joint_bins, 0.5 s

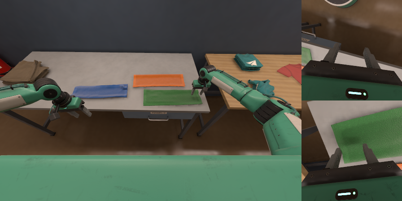R joints 55 39 -66 68 66 -81 25, 679 -353 862, -1 0 -100, -1 100 0, 58. L joints 101 80 -121 125 88 -65 43, 417 364 1000, -1 -18 -98, 0 98 -18, 65. Torso joints 756. Base. Head 0 54. Camera 128 1 1537, 58 0 -81, 0 -100 0

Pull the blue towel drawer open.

132 148 129 176 135 110 154 135 128 128 128 128 128 129 128 152 129 128 128 128 128 128
